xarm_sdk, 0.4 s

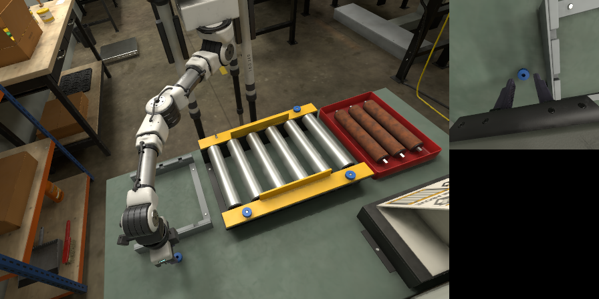R 843 -353 57, 0 0 -100, -100 -2 0, 38. Base. Camera 1137 -170 768, -65 8 -76, 28 95 -15
arm.set_servo_cartesian([843.5, -353.3, 56.8, -179.9, 0.2, -89.0])
arm.set_gripper_position(295)
base.move(0.0, 0.0, 0.0)

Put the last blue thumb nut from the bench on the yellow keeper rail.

arm.set_servo_cartesian([844.6, -352.0, 50.0, -179.7, 0.1, -89.1])
